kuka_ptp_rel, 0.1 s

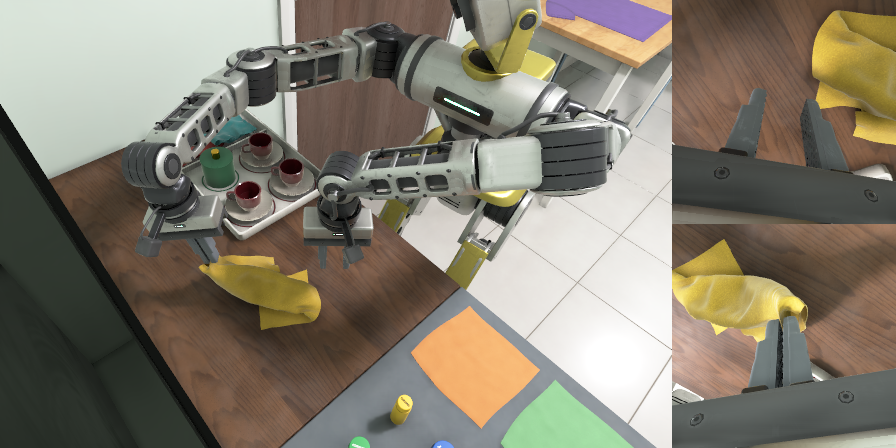R joints 94 23 -88 45 102 -98 -13, 577 -192 125, -13 17 -98, 59 -78 -21, 2. L joints 118 1 -121 85 124 -65 109, 428 -34 94, 0 0 -100, 65 -76 0, 31. Torso joints 307. Base. Camera 813 236 750, -53 -38 -76, -63 78 5

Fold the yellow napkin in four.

R: PTP_REL {A1 -0.06, A2 -1.84, A3 0.08, A4 -2.68, A5 -0.29, A6 -0.54, A7 -3.30}
R: GRIP(4.3)
L: PTP_REL {A1 0.38, A2 -0.69, A3 -0.23, A4 0.29, A5 0.10, A6 0.87, A7 3.55}
